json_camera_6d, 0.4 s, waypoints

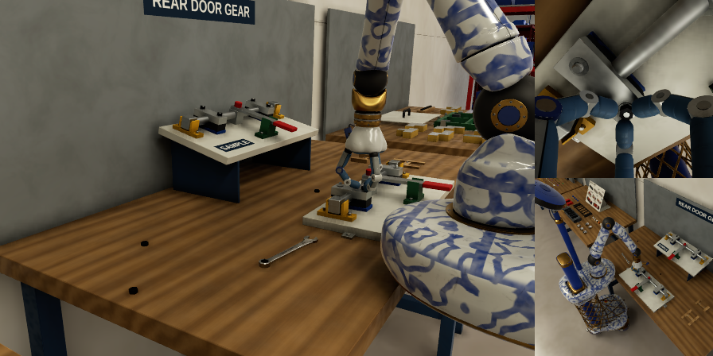R 223 25 1072, 0 96 27, 97 7 -23, 16, tips 0 -15 132, 15 9 133, -13 8 132. Base. Camera 376, 0 -96 -26
{"arm": {"position": [0.223, 0.025, 1.072], "rotation": [0.239, -0.261, 0.935, 0.971, 0.067, -0.229], "gripper": 0.016, "thumb": [0.000, -0.015, 0.132], "index": [0.015, 0.009, 0.133], "middle": [-0.013, 0.008, 0.132]}, "base": [0.000, 0.000, 0.000]}

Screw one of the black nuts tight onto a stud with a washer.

{"arm": {"position": [0.222, 0.026, 1.072], "rotation": [-0.642, -0.211, 0.737, 0.766, -0.169, 0.620], "gripper": 0.019, "thumb": [0.000, -0.017, 0.132], "index": [0.016, 0.009, 0.133], "middle": [-0.014, 0.009, 0.132]}, "base": [0.000, 0.000, 0.000]}
